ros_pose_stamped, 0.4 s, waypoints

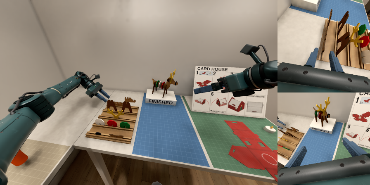R 489 -211 252, 66 39 -64, 51 -86 0, 110. L 597 316 68, 1 -73 -69, -100 -2 1, 34. Base. Camera 118 15 432, 84 14 -52, 16 -99 0
right_pose: {position: {x: 0.4892, y: -0.2106, z: 0.2524}, orientation: {x: -0.873, y: -0.240, z: -0.409, w: 0.111}}
right_gripper: {position: 0.1100}
left_pose: {position: {x: 0.5972, y: 0.3164, z: 0.0682}, orientation: {x: 0.657, y: -0.642, z: 0.281, w: 0.279}}
left_gripper: {position: 0.0344}
base: {forward: 0.0000, left: 0.0000, turn_left: 0.000}

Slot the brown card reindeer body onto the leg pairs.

right_pose: {position: {x: 0.4892, y: -0.2105, z: 0.2522}, orientation: {x: -0.873, y: -0.240, z: -0.409, w: 0.111}}
left_pose: {position: {x: 0.5988, y: 0.2986, z: 0.0439}, orientation: {x: 0.654, y: -0.645, z: 0.280, w: 0.280}}
left_gripper: {position: 0.0216}
